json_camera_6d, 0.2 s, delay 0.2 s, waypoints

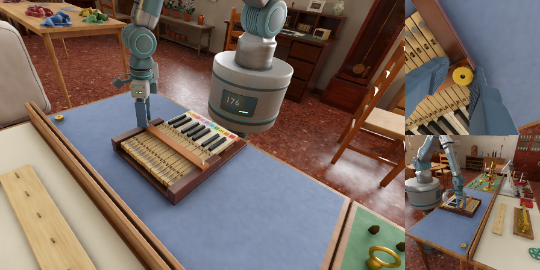R -197 -60 703, -10 79 61, -6 -61 79, 36. Base. Camera 1196, 10 -79 -60
{"arm": {"position": [-0.197, -0.060, 0.703], "rotation": [-0.993, -0.044, -0.105, -0.056, -0.612, 0.789], "gripper": 0.036}, "base": [0.000, 0.000, 0.000]}

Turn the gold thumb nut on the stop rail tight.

{"arm": {"position": [-0.197, -0.060, 0.702], "rotation": [-0.994, -0.046, -0.103, -0.054, -0.612, 0.789], "gripper": 0.000}, "base": [0.001, 0.000, 0.001]}
